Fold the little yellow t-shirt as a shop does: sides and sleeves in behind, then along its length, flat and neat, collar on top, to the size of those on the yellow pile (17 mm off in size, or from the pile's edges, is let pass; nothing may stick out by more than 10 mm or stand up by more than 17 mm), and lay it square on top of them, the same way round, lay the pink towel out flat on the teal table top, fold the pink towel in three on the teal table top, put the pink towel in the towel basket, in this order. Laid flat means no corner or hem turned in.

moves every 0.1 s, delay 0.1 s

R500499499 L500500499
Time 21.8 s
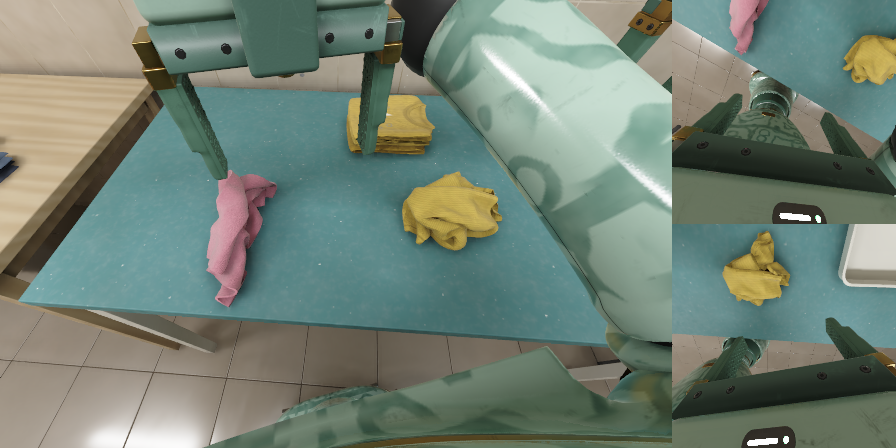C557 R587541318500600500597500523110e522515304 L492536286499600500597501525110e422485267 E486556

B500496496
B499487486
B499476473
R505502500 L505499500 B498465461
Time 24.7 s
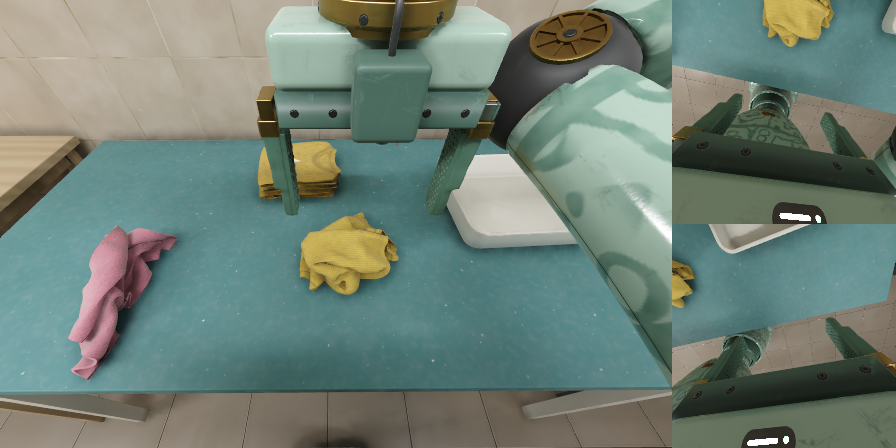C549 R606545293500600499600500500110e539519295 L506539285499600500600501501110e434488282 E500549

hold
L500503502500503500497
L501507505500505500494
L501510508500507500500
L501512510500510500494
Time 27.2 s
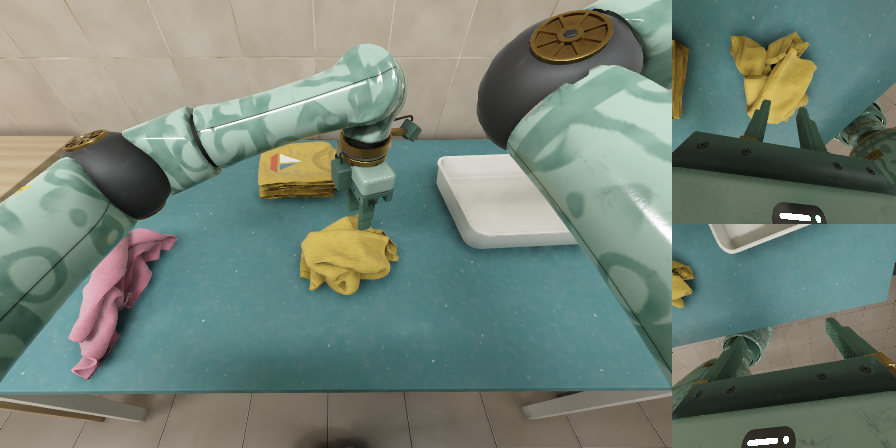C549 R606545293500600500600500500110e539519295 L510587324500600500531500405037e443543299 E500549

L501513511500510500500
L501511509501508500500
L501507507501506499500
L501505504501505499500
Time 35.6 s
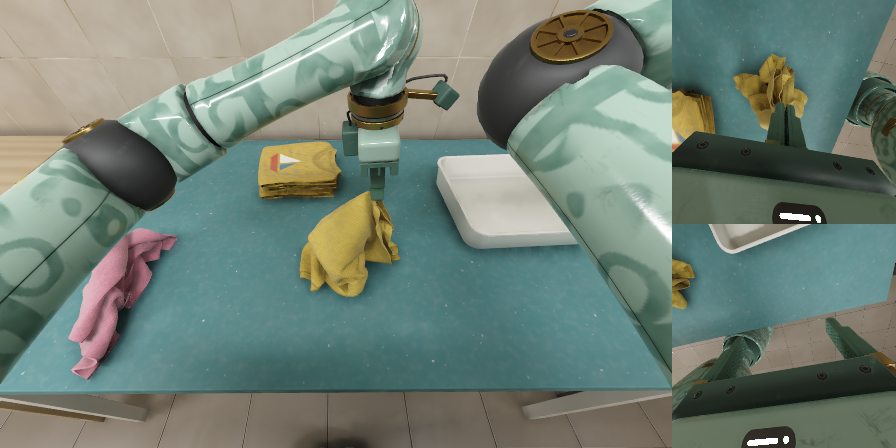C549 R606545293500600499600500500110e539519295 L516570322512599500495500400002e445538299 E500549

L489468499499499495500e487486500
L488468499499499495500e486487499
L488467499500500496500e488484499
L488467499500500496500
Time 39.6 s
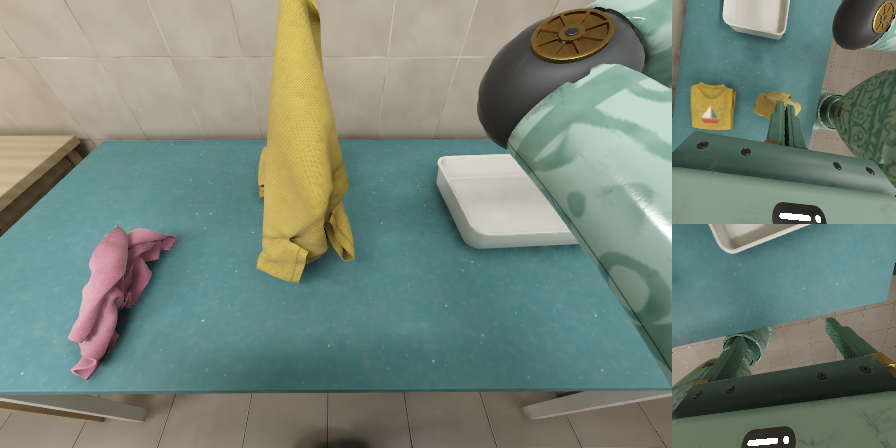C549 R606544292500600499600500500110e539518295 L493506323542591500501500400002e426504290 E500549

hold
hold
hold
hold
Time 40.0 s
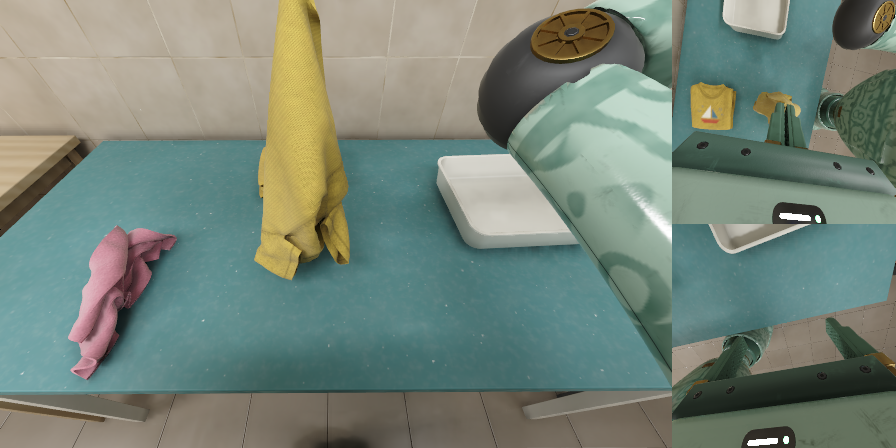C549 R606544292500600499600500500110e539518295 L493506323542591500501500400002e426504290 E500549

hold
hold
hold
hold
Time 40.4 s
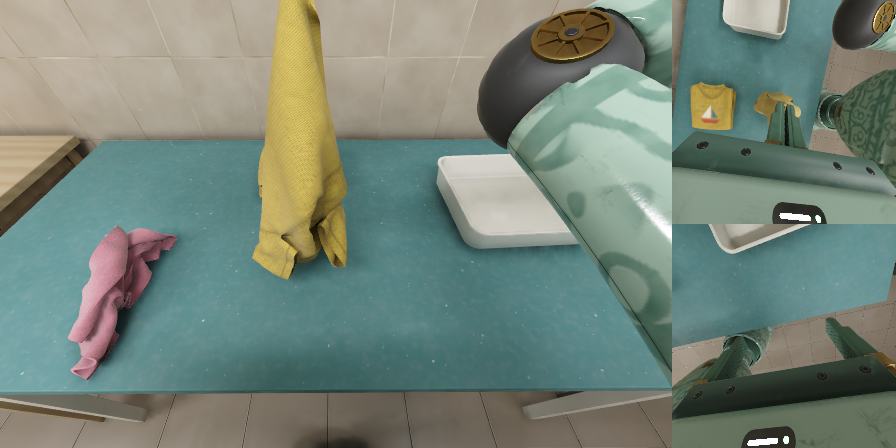C549 R606544292500600499600500500110e539518295 L493506323542591500501500400002e426504290 E500549

hold
hold
hold
hold
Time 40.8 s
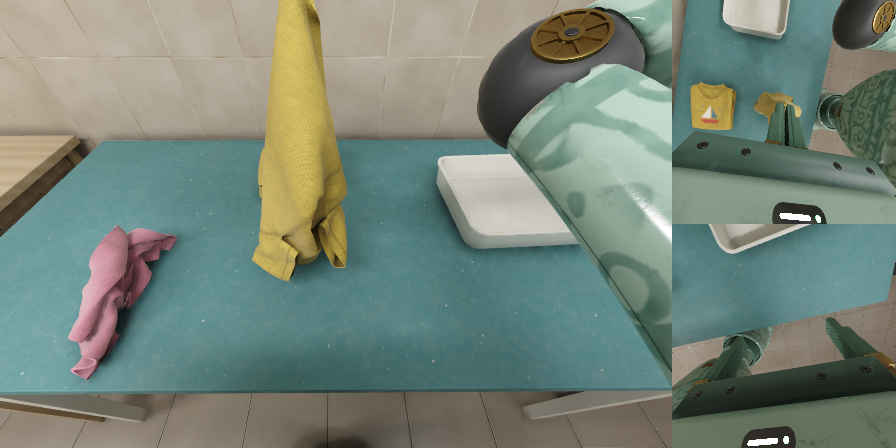C549 R606544292500600499600500500110e539518295 L493506323542591500501500400002e426504290 E500549

hold
hold
hold
hold
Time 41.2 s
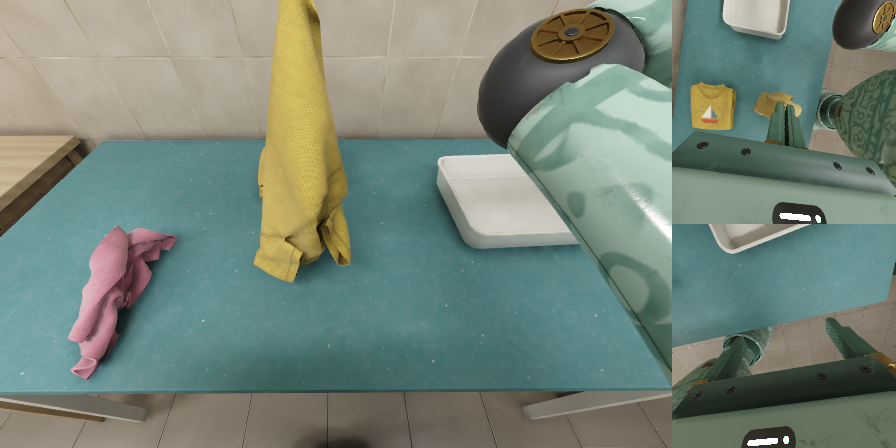C549 R606544292500600499600500500110e539518295 L493506323542591500501500400002e426504290 E500549

hold
hold
hold
hold
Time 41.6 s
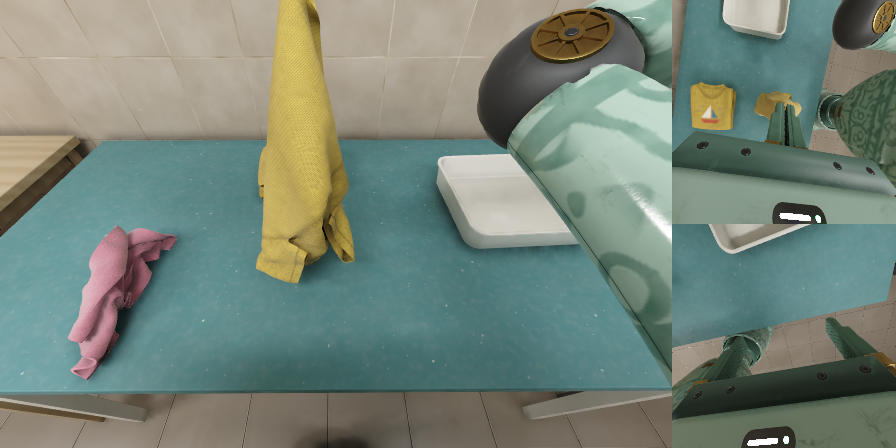C549 R606544292500600499600500500110e539518295 L493506323542591500501500400002e426504290 E500549

hold
hold
hold
hold
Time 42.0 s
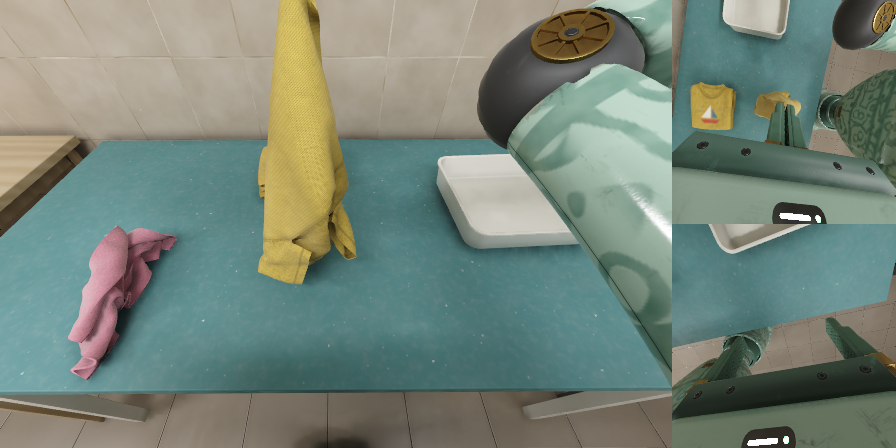C549 R606544292500600499600500500110e539518295 L493506323542591500501500400002e426504290 E500549

hold
hold
hold
hold
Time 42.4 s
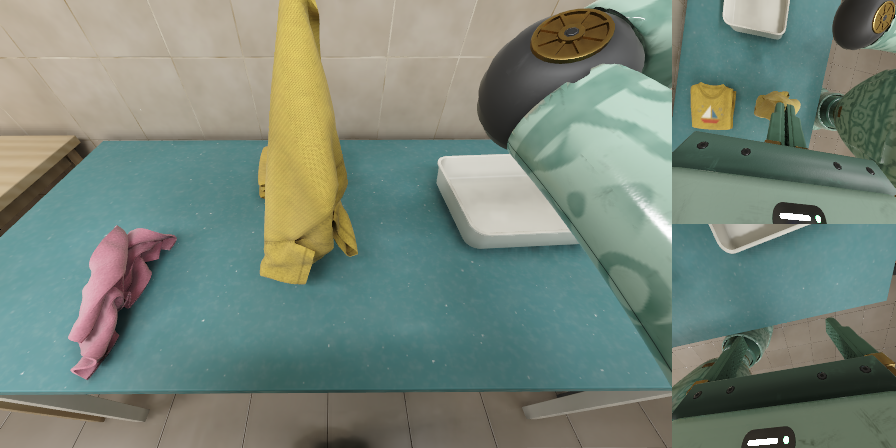C549 R606544292500600499600500500110e539518295 L493506323542591500501500400002e426504290 E500549

hold
hold
hold
hold
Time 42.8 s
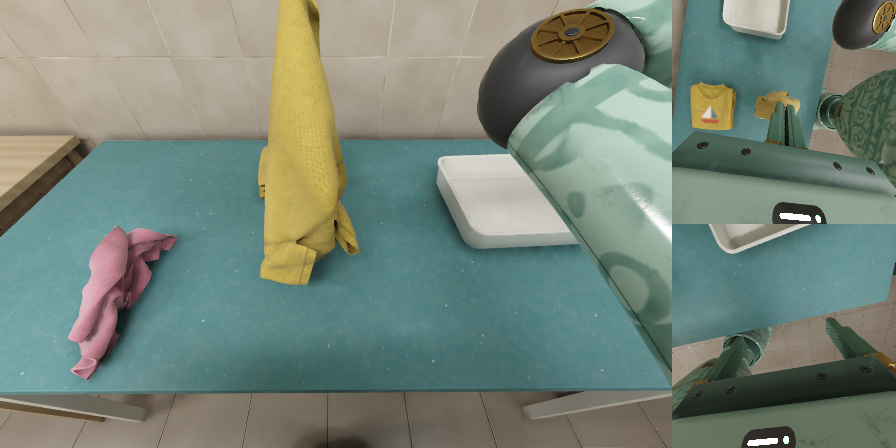C549 R606544292500600499600500500110e539518295 L493506323542591500501500400002e426504290 E500549

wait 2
L500496500500499498500
L500493501501498497500
L500490503502497495500
L500488503502496494500
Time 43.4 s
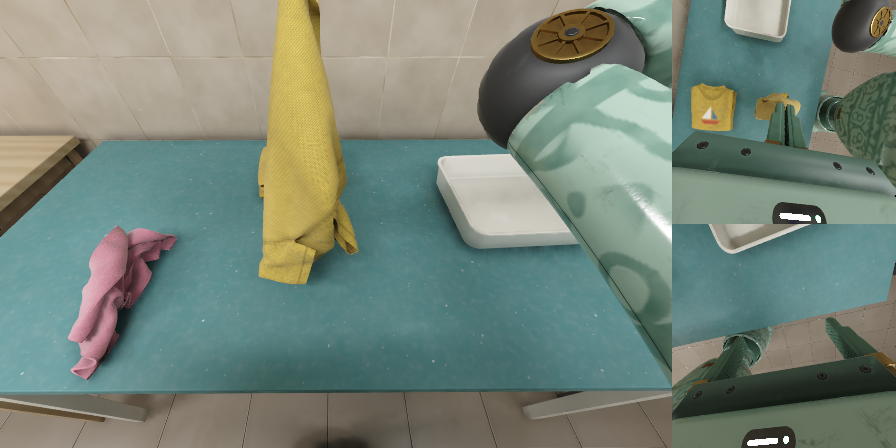C549 R606544292500600499600500500110e539518295 L493504323545590501502500400002e425504290 E500549

L500486504502496492500
L501484504502496492500
L501482505502495491500
L501480505503495490500
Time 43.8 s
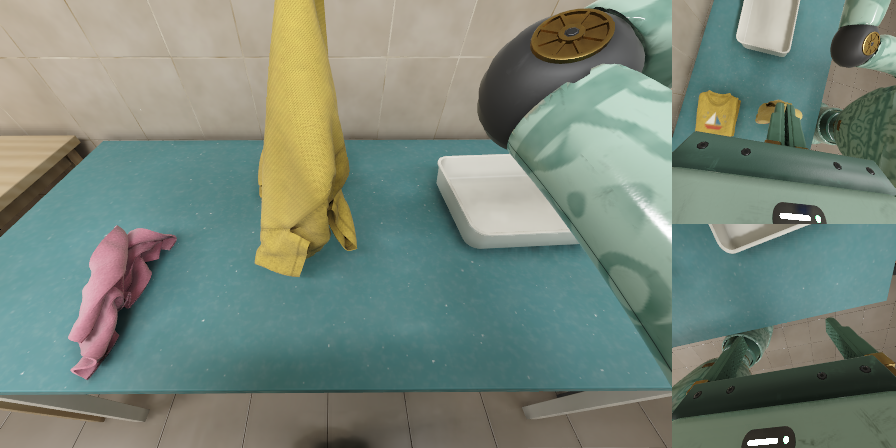C549 R606544292500600499600500500110e539518295 L494499325553584506508502400002e424504290 E500549

L500480506503495489500
L500479506504494489500
L501478506504494488500
L501477506503494488500
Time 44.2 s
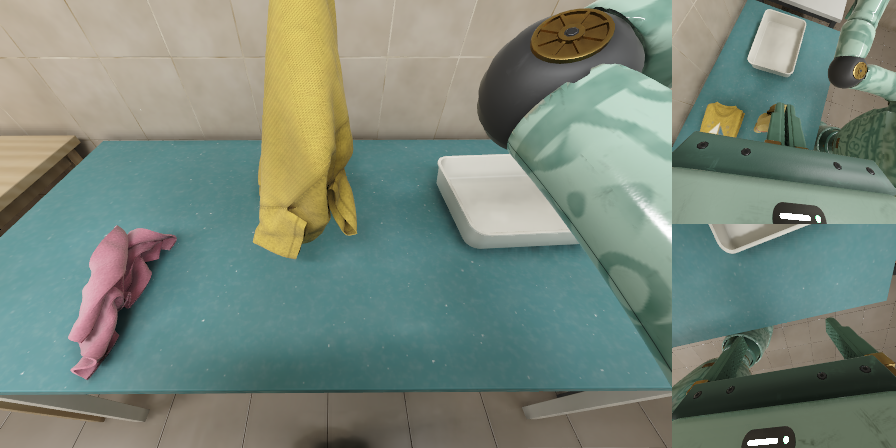C549 R606544292500600499600500500110e539518295 L494490328565575515517505402002e423505290 E500549

L501477507503493488500
L501476507504493487500e500505503
L501477507504494487500
L501477507504494487500
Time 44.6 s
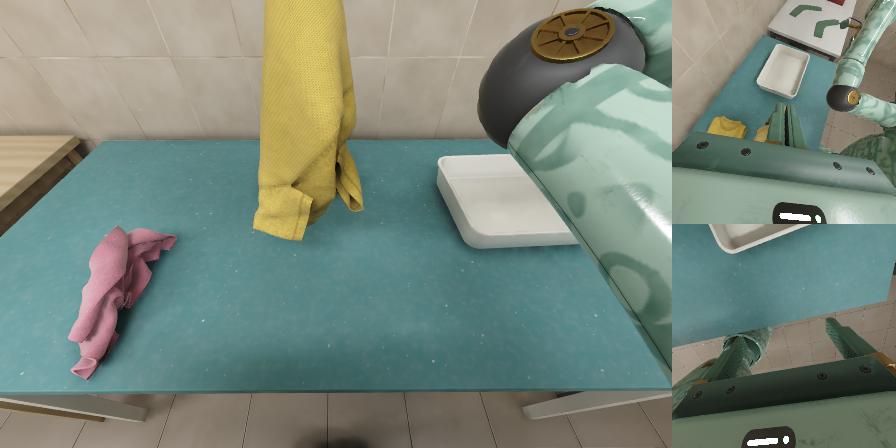C549 R606544292500600500600500500110e539518295 L494481331575561525527506404002e422506291 E500549

L501477507504494488500
L501478506503494488500
L501478506503494488500
L501479506503494489500
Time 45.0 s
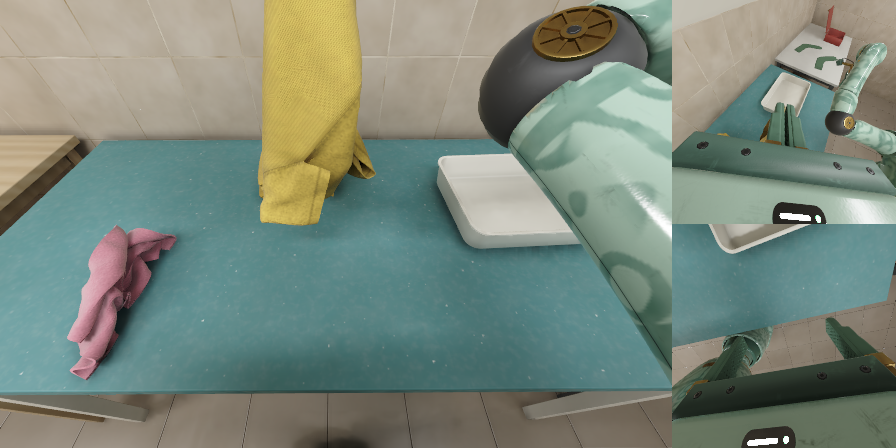C549 R606544292500600500600500500110e539518295 L495471334582545535537505407002e421508291 E500549

L501481505503494490500
L501482505503495490500
L501483505503496491500
L500485504503496492500
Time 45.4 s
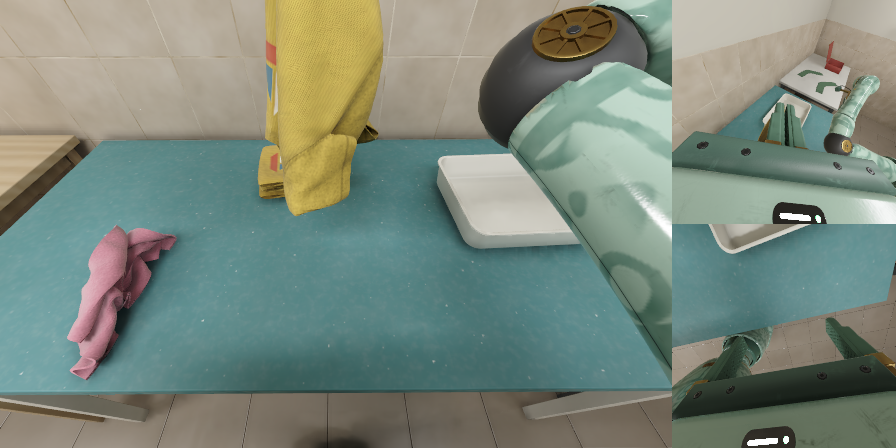C549 R606544292500600499600500500110e539518295 L495462337585531543545503411002e422509292 E500549

L500487503502496493500
L500489502502497494500
L501491502502497495500
L501493502501498496500
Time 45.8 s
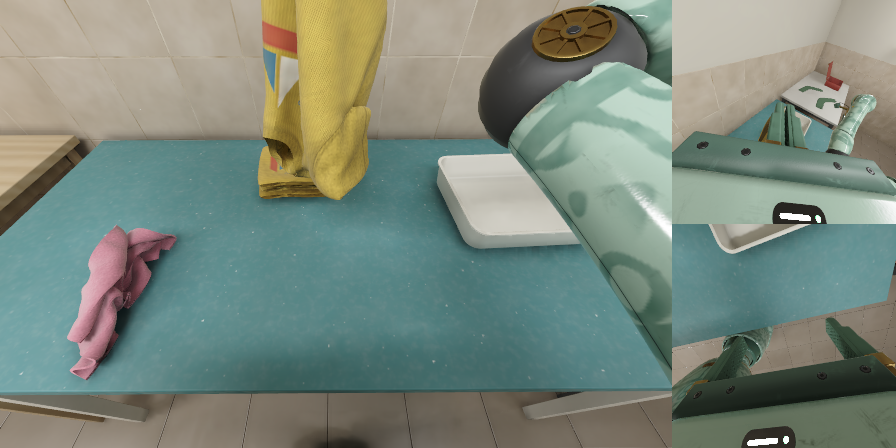C549 R606544292500600499600500500110e539518295 L496457339585521549550501413002e422510292 E500549

L500496500
hold
hold
hold
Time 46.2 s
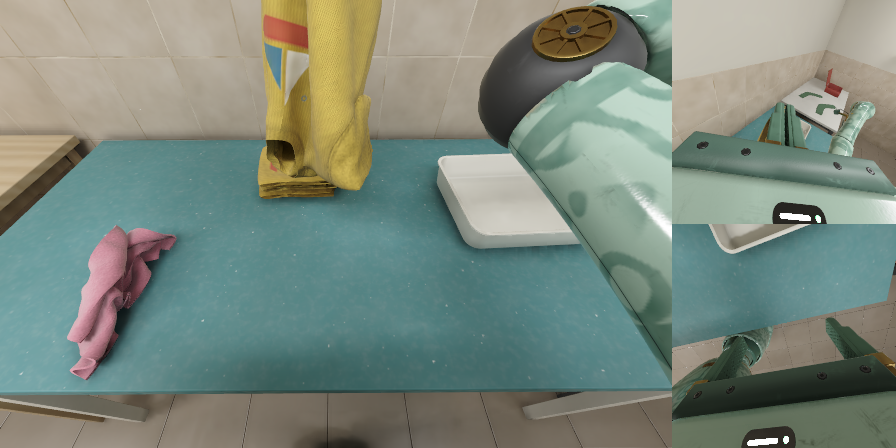C549 R606544292500600499600500500110e539518295 L496455340585517550551500414002e422510292 E500549

hold
hold
hold
hold
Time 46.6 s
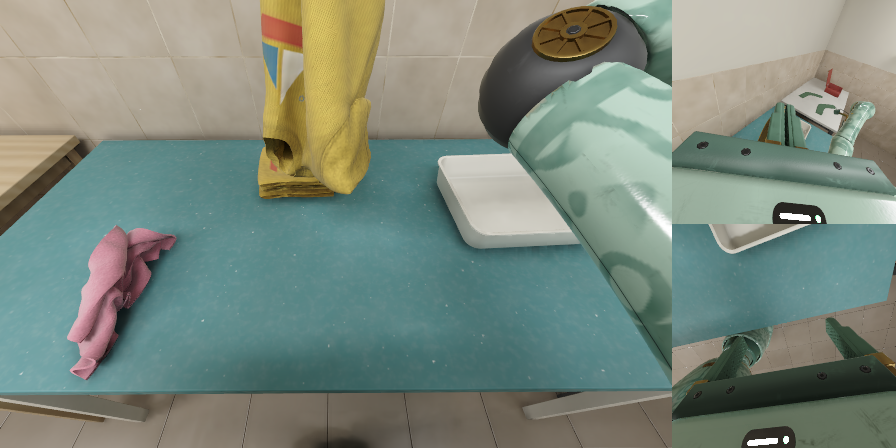C549 R606544292500600499600500500110e539518295 L496455340585517550551500414002e422510292 E500549

hold
hold
hold
hold
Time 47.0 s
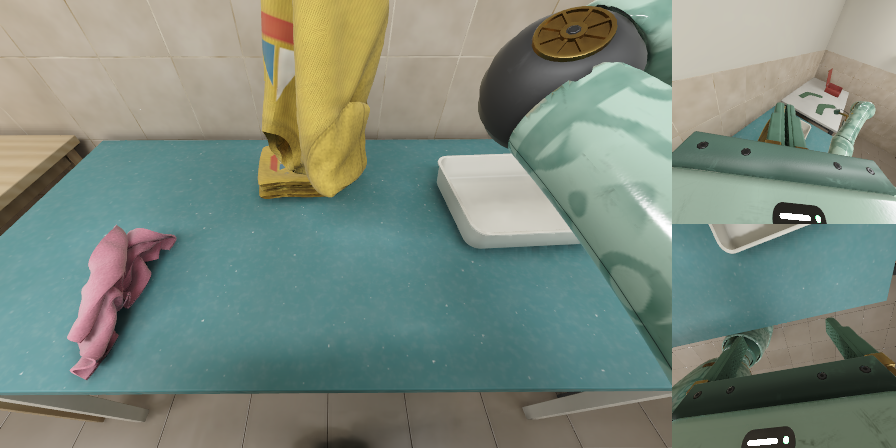C549 R606544292500600499600500500110e539518295 L496456340585517550551500414002e422510292 E500549

hold
hold
hold
hold
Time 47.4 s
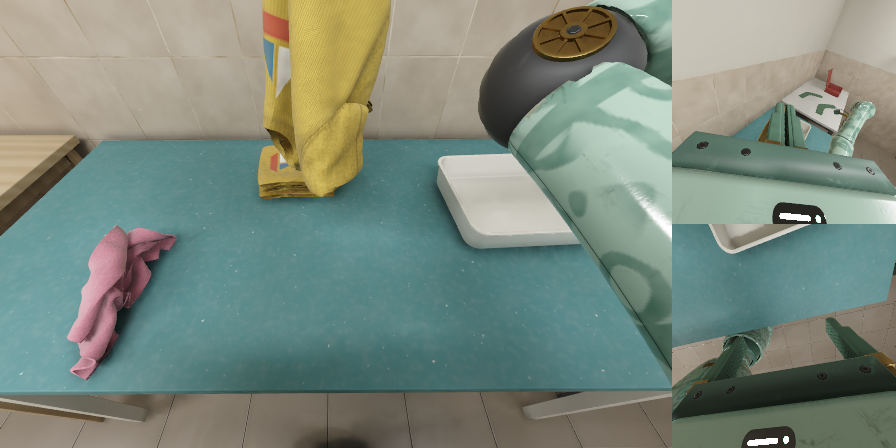C549 R606544292500600499600500500110e539518295 L496456340585517550551500414002e422510292 E500549

hold
hold
hold
hold
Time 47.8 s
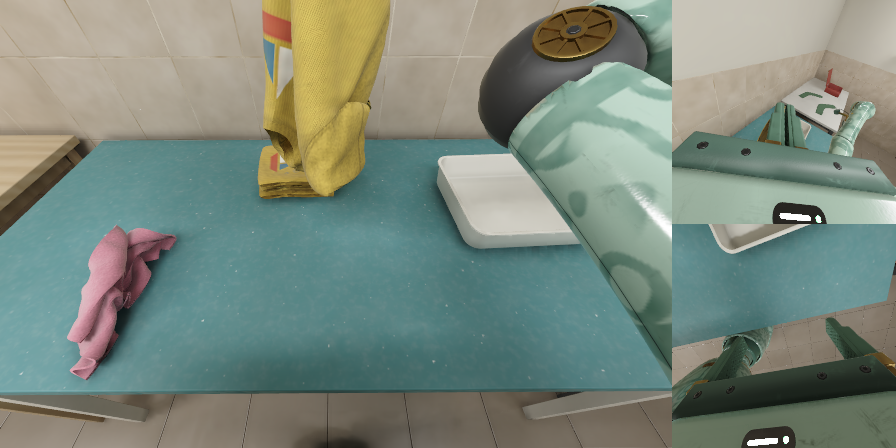C549 R606544292500600499600500500110e539518295 L496456340585517550551500414002e422510292 E500549

hold
hold
hold
hold
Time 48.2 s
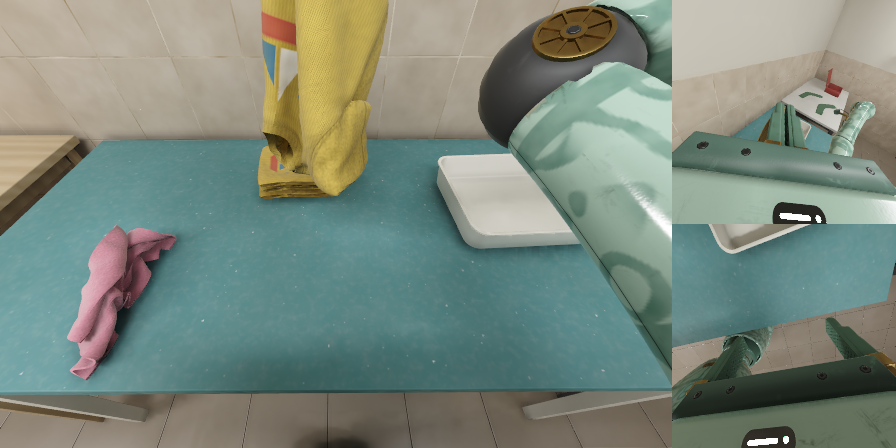C549 R606544292500600499600500500110e539518295 L496456340585517550551500414002e422510292 E500549

hold
hold
hold
hold
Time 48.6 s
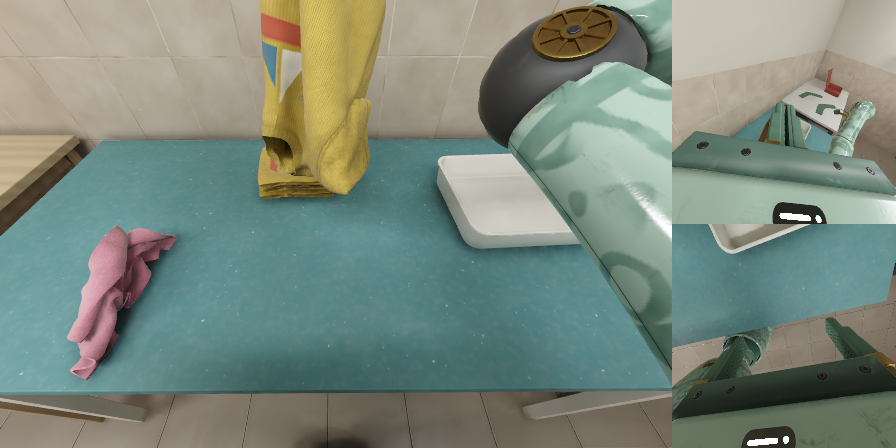C549 R606544292500600499600500500110e539518295 L496456340585517550551500414002e422510292 E500549

hold
hold
hold
hold
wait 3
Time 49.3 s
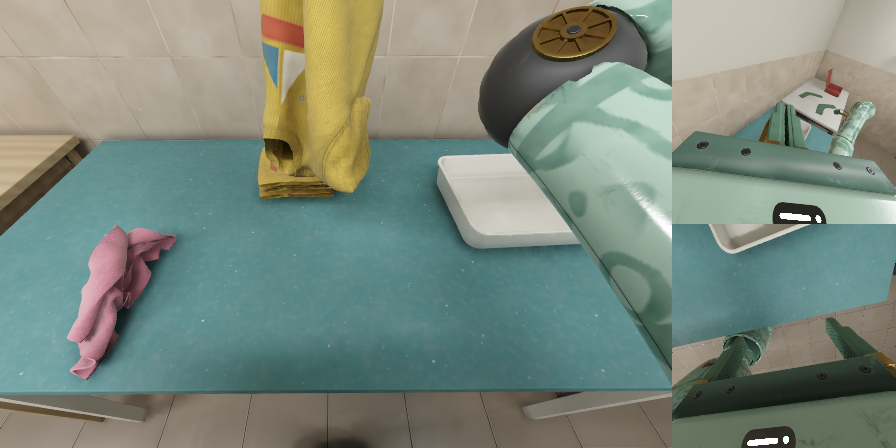C549 R606544292500600499600500500110e539518295 L496456340585517550551500414002e422510292 E500549

hold
hold
hold
hold
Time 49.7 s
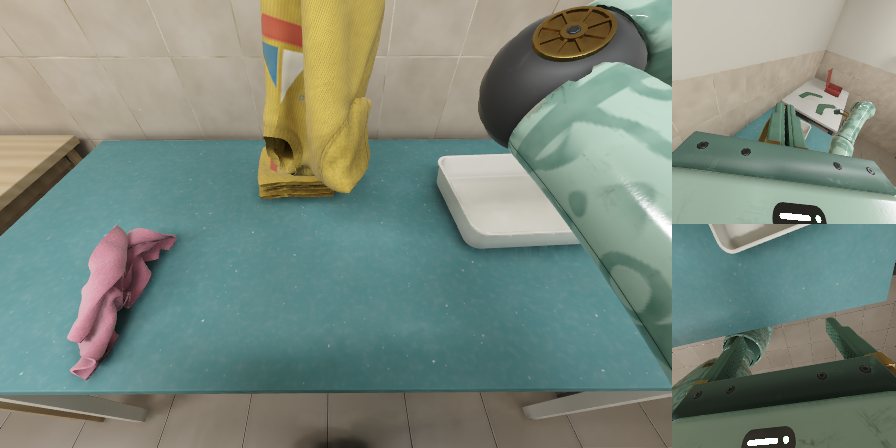C549 R606544292500600499600500500110e539518295 L496456340585517550551500414002e422510292 E500549

hold
hold
hold
hold
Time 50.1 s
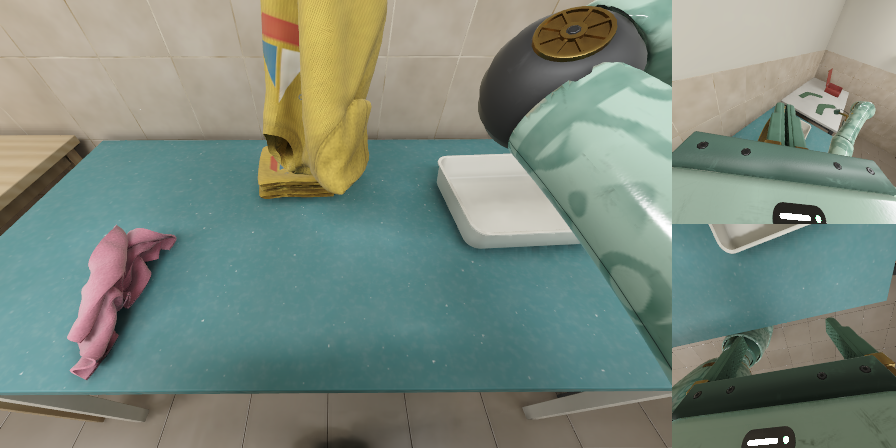C549 R606544292500600499600500500110e539518295 L496456340585517550551500414002e422510292 E500549

hold
hold
hold
hold
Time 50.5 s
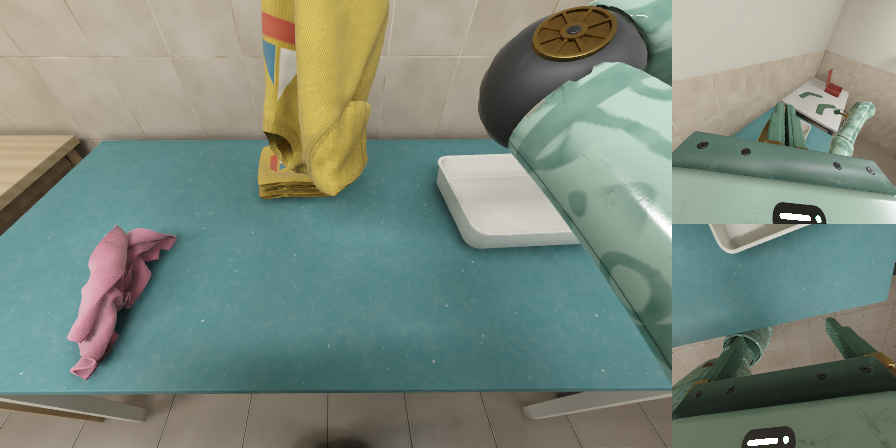C549 R606544292500600499600500500110e539518295 L496456340585517550551500414002e422510292 E500549

hold
hold
hold
hold
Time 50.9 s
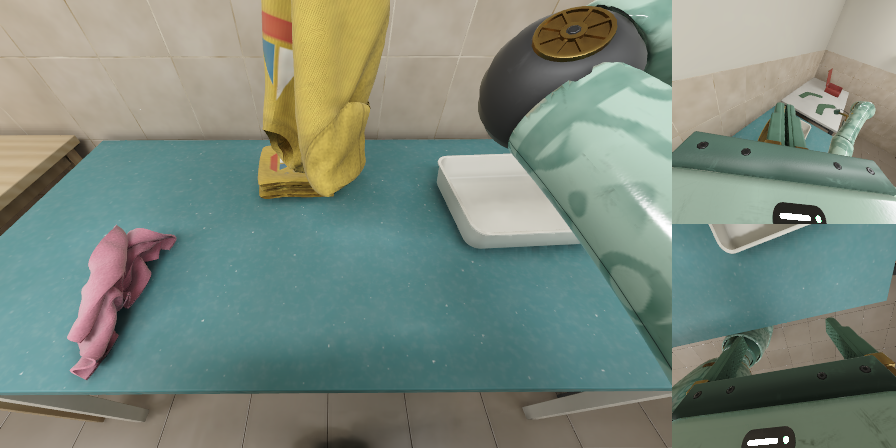C549 R606544292500600499600500500110e539518295 L496456340585517550551500414002e422510292 E500549

hold
hold
hold
hold
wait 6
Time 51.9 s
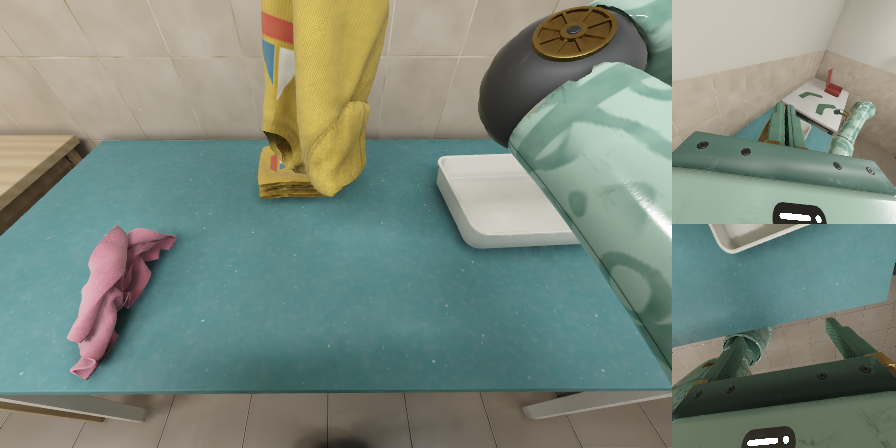C549 R606544292500600499600500500110e539518295 L496456340585517550551500414002e422510292 E500549

hold
hold
hold
hold
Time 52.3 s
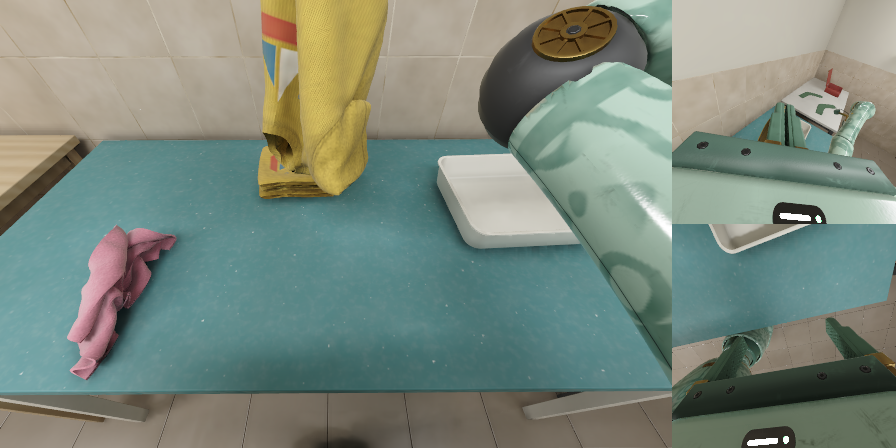C549 R606544292500600499600500500110e539518295 L496456340585517550551500414002e422510292 E500549

hold
hold
hold
hold
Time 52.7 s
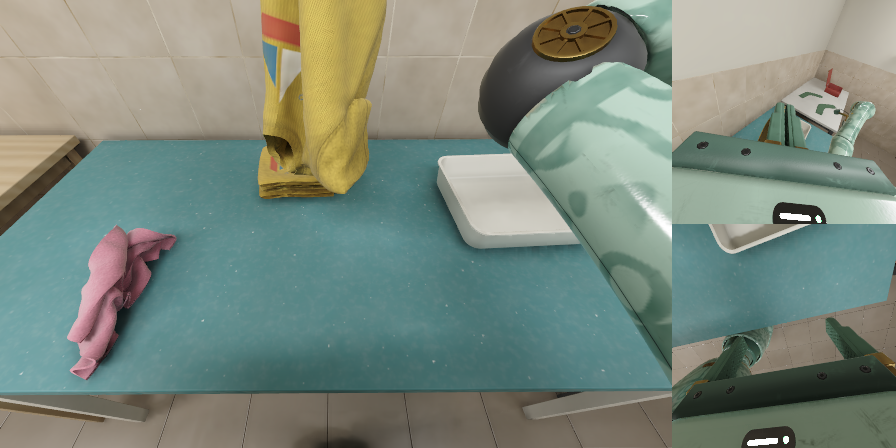C549 R606544292500600499600500500110e539518295 L496456340585517550551500414002e422510292 E500549

hold
hold
hold
hold
R507499493498502496478
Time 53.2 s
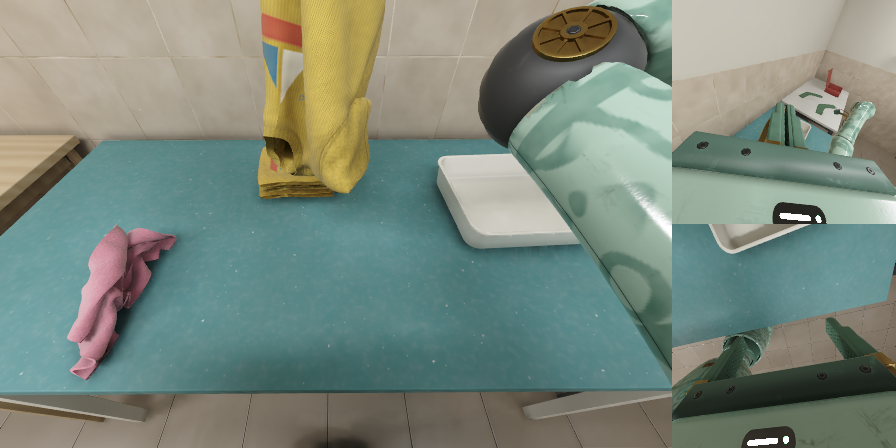C549 R606544292500600499600500500110e539518295 L496456340585517550551500414002e422510292 E500549

R515498486495505492460
R521498480493508489462
R525497476492509487475
R525496476491509486500
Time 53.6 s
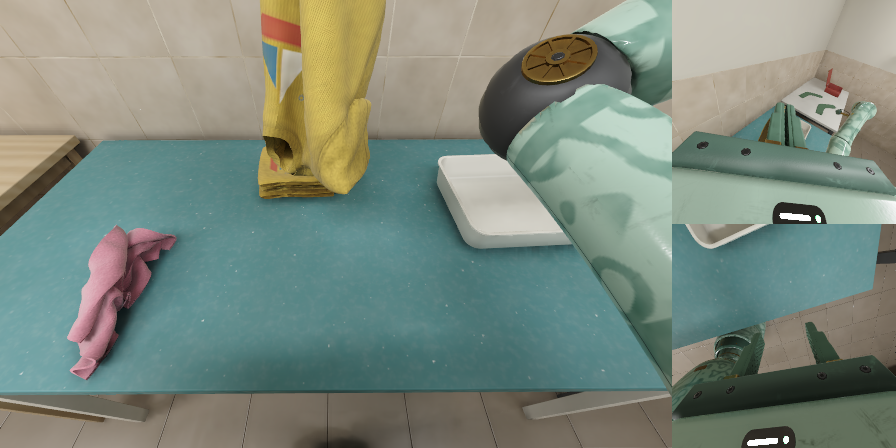C549 R611543287510599493599490493058e542523296 L496456340585517550551500414002e422510292 E500549

R523495477491509486500
R520494478491508486500
R519492479492507486500
R517489481492507487500
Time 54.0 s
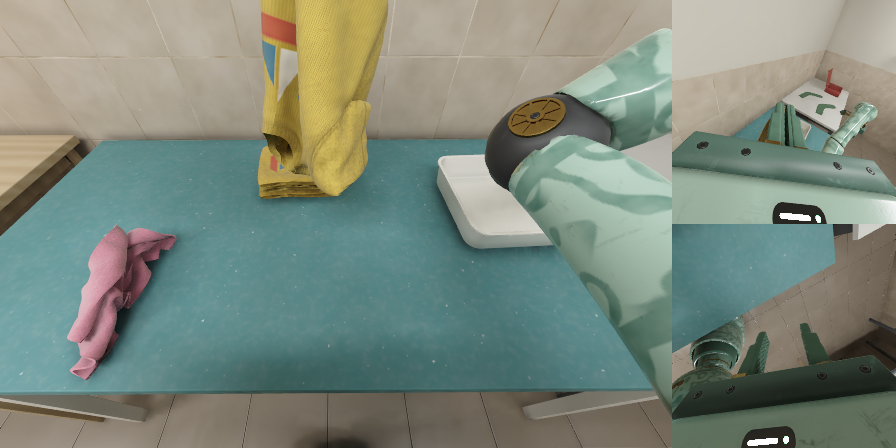C549 R621541278528593478593468484045e550535299 L496456340585517550551500414002e422510292 E500549

R515487482492506487500
R513486483492506486500
R512485484493506486500
R511484485493505486500
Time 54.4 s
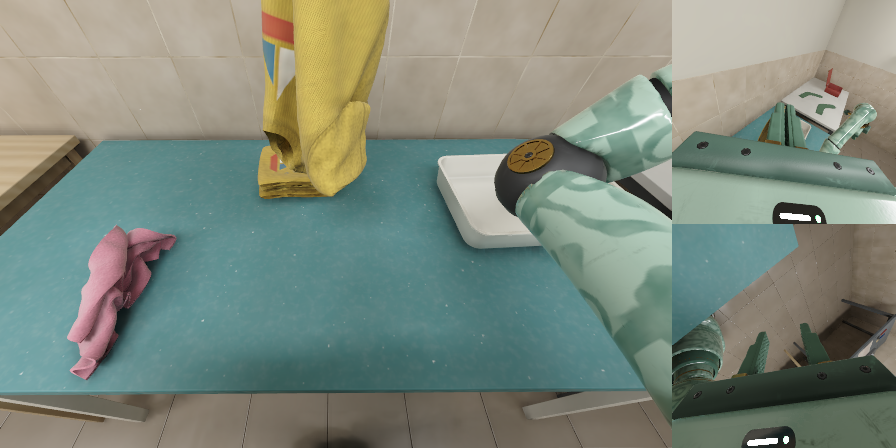C549 R628536270543583464583448480045e557545299 L496455340585517550551500414002e422510292 E500549

R509484486493504486500
R508483487493504486500
R507481488493504485500
R506479490492504485500
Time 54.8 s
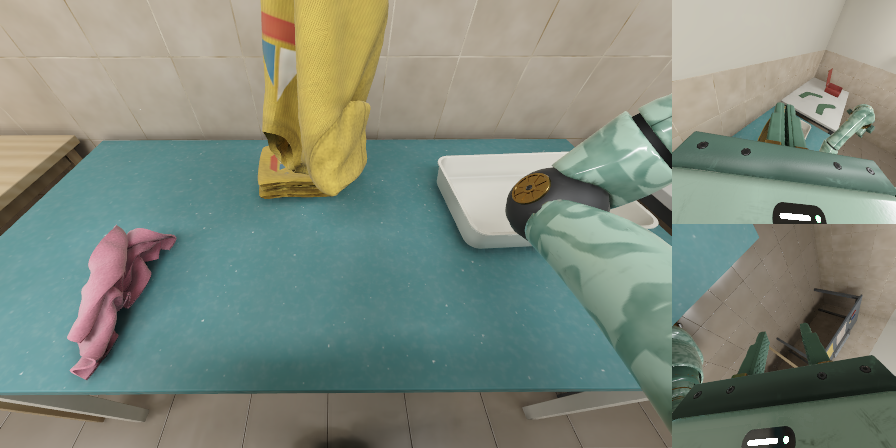C549 R632529264556568453569430481045e564553298 L496456340585517550551500414002e422510292 E500549

R504479492492504485500
R502479495493503485500
R501479497493502485500
R499478498493501485500
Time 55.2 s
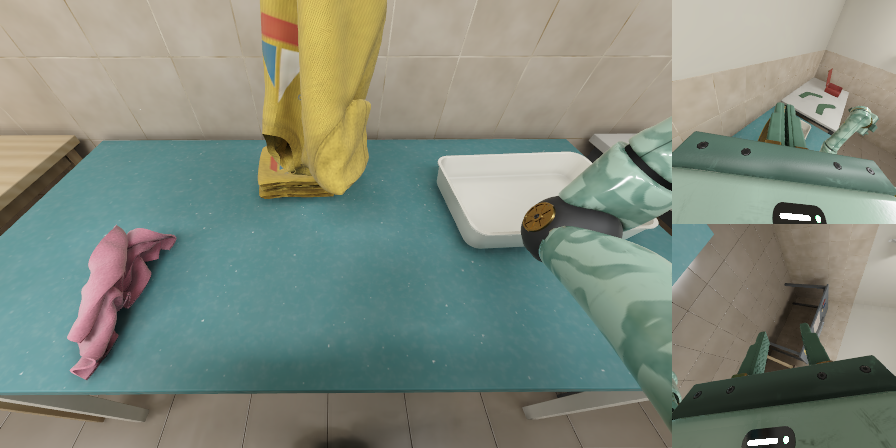C549 R633520261567548443550415487045e572561295 L496456340585517550551500414002e422510292 E500549

R498478500493501485500
R497478500493501485500
R496478500493501485500
R495478500493500485500
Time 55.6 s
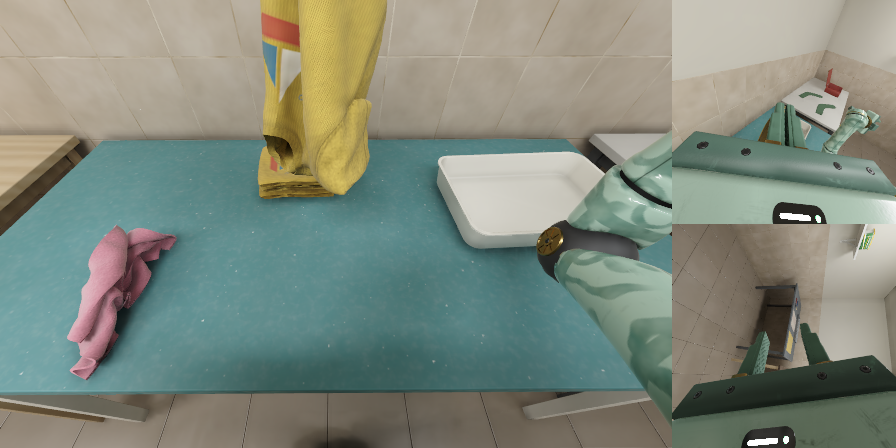C549 R632510262574526438529405496045e579567291 L496456340585517550551500414002e422510292 E500549

R495479500493500485500
R494480502493499485500
R492479505492498485500
R489480509492498486500
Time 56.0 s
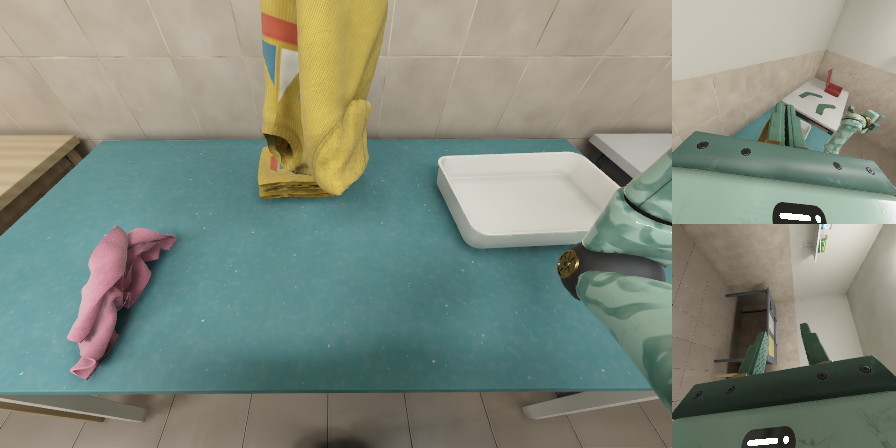C549 R630501262578502437507400506045e587572287 L496455340585517550551500414002e422510292 E500549

R487480511493498485500
R486482513493497485500
R485483513493497485500
R484485514492497485500
